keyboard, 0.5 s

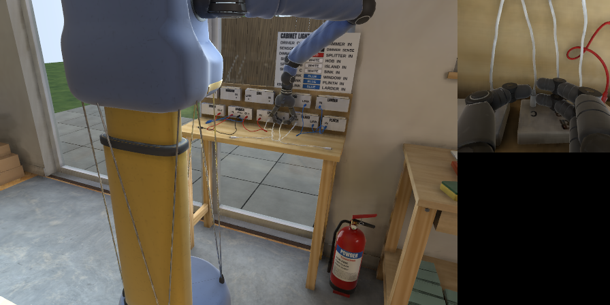R 316 481 1681, -2 99 14, -92 -7 40, 6, tips 0 -15 159, 15 14 160, -15 14 160. Camera 1377, 1 37 93, 100 -1 0

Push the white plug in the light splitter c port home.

> f1 x6 thumb 0 -1 0 index 0 -6 0
